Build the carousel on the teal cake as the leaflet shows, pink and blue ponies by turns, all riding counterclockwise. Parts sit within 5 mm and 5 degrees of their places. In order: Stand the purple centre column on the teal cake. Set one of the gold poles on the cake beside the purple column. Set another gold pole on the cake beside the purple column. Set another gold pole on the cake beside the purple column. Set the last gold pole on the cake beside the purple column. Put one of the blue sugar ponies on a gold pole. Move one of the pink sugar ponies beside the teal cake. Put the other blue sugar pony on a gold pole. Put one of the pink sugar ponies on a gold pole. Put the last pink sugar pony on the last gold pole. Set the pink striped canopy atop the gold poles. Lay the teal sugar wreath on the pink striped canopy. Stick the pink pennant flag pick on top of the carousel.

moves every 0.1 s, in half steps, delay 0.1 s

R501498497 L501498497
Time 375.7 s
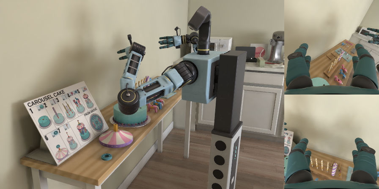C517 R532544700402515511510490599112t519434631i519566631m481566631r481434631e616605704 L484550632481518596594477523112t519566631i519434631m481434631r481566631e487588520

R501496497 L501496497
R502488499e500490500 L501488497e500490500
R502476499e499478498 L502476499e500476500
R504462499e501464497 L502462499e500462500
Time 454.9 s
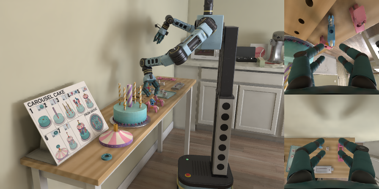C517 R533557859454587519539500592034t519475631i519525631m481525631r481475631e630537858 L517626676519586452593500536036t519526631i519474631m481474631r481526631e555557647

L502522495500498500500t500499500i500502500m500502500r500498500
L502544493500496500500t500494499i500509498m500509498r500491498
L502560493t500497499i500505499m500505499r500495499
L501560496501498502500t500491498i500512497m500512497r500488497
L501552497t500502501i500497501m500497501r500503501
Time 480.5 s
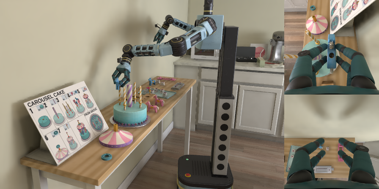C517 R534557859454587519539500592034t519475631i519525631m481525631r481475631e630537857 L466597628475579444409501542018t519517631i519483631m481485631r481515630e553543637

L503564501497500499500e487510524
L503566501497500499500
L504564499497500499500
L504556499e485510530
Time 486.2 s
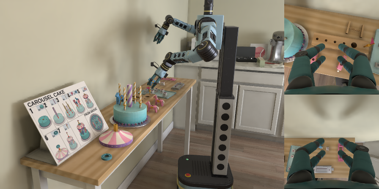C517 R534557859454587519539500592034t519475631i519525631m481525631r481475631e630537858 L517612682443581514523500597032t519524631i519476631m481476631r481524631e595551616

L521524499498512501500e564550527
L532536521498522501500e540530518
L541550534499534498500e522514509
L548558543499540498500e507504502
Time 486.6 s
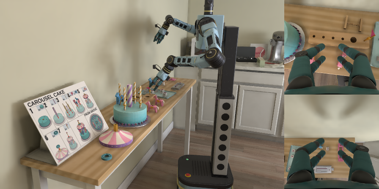C517 R534557859454587519539500592034t519475631i519525631m481525631r481475631e630537858 L522618685445581519534501594032t519524631i519476631m481476631r481524631e604557620

L545556539501538497500
L538544531502530499500
L526530521502522499500
L517516511
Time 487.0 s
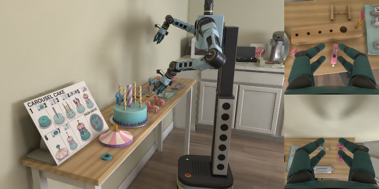C517 R533557859454587519539500592034t519475631i519525631m481525631r481475631e630537858 L528626691450581530552500586032t519524631i519476631m481476631r481524631e604557620

L508506504500506500500
hold
hold
L502520499500506500500
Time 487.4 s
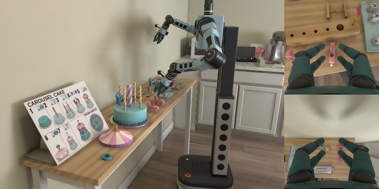C517 R533557859454587519539500592034t519475631i519525631m481525631r481475631e630537858 L529627692451582531554500584032t519524631i519476631m481476631r481524631e603557620

L503544501500512500500
L503570501
L502580499502506499500
L502572499
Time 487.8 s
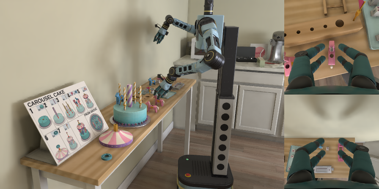C517 R533557859454587519539500592034t519475631i519525631m481525631r481475631e630537858 L529637692453582534558500581032t519524631i519476631m481476631r481524631e603561623

L502556499
L504534499
hold
hold
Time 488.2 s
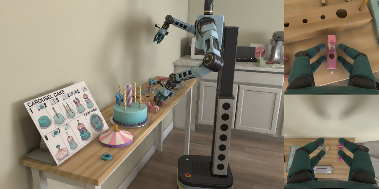C517 R534557859454587519539500592034t519475631i519525631m481525631r481475631e630537858 L529645692453581534559500581032t519524631i519476631m481476631r481524631e603564625

hold
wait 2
Lt500495500i500505500m500505500r500495500
Lm500510500r500491500
Lt500495500i500505500m500506500r500496500
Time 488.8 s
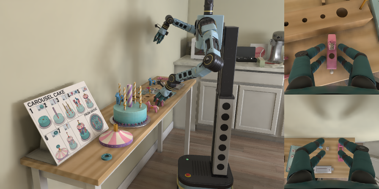C517 R533557859454587519539500592034t519475631i519525631m481525631r481475631e630537858 L529645692453582534559500581026t519521631i519479631m481479631r481520631e603564625

Lt500495500i500505500m500504500r500496500
Lt500495500i500505500m500503500r500497500
Lt500498499i500503499m500503499
hold
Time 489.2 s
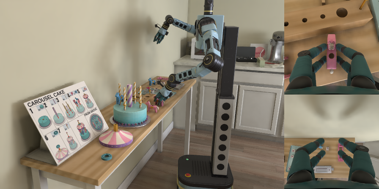C517 R533557859454587519539500592034t519475631i519525631m481525631r481475631e630537858 L529645692453582534559500581019t519517631i519482631m481484631r481516631e603564626

hold
L502478499500502500500
L502456499500506500500
L498440501500508500500
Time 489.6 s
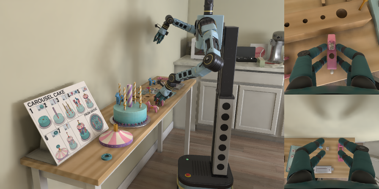C517 R534557859454587519539500592034t519475631i519525631m481525631r481475631e630537858 L529642692454582535560500580019t519517630i519482631m481485630r481516631e602563624

L490434501500510500500
L474424505500512500500
L460414505500514500500m500501500
L448408497500512500500i500501500
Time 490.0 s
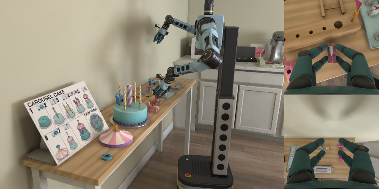C517 R534557859454587519539500592034t519475631i519525631m481525631r481475631e630537858 L525629693456582537565500576017t519517630i519484630m481485630r481516631e597556619

L450420490500510500500
L468450488t500500501i500499501m500498501
Li500501500m500501500r500498499
Lm500501500r500497499
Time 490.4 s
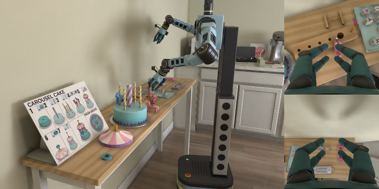C517 R533557859454587519539500592034t519475631i519525631m481525631r481475631e630537858 L519619691458582539568500573016t519517631i519484631m481486630r481515630e591550616

L502498499i500501500m500499500r500500501
Lt500498500i500502500m500501500r500498500
Lt500499500i500500501m500499501r500501501
L499502509499496498500t500501500i500498500m500498501r500502500
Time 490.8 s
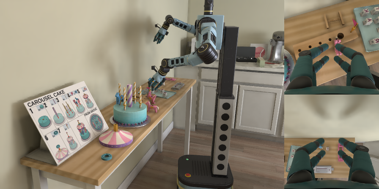C517 R534557859454587519539500592034t519475631i519525631m481525631r481475631e630537858 L519619691458582539568500573014t519515631i519485631m481486630r481514631e591550616

L493506523497490499500t500505500i500494500m500494500r500506500
L488510540497482497500t500508500i500492500m500492500r500509500
L483514550496478495500t500507500i500493500m500492500r500508500
L484512552496478495500r500506500
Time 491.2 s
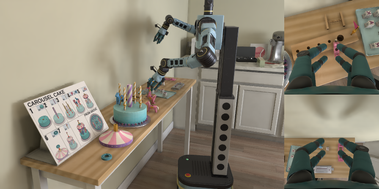C517 R534557859454587520539500592034t519475631i519525631m481525631r481475631e630537858 L516621697456583534562500579028t519522631i519478631m481479631r481521631e590559622

L486510545496480495500
L492506532497486497500
hold
hold
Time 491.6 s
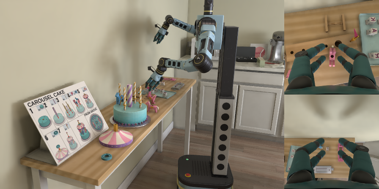C517 R533557860454587519539500592034t519475631i519525631m481525631r481475631e630537858 L514622703456585528554500584032t519524631i519476631m481476631r481524631e589567630

hold
hold
hold
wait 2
L499500498
